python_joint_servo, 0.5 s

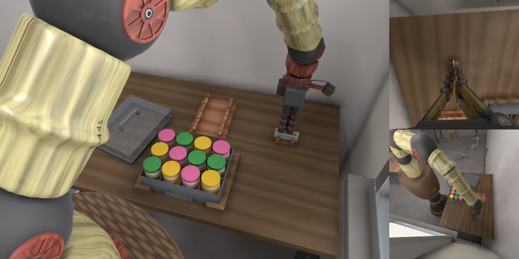R joints 1 48 34 60 0 38 -112, 722 -8 59, 1 0 -100, -93 -36 -1, 1. Torso joints 350. Base. Camera 46 -237 766, 52 45 -72, 63 -78 -4
arm.servo_j([0.014, 0.844, 0.588, 1.040, 0.005, 0.657, -1.952])
arm.gripper.move(0.001)
torso.move(0.350)
base.move(0.000, 0.000, 0.000)

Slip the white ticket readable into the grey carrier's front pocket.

arm.servo_j([0.013, 0.803, 0.588, 1.065, 0.005, 0.672, -1.951])
arm.gripper.move(0.000)
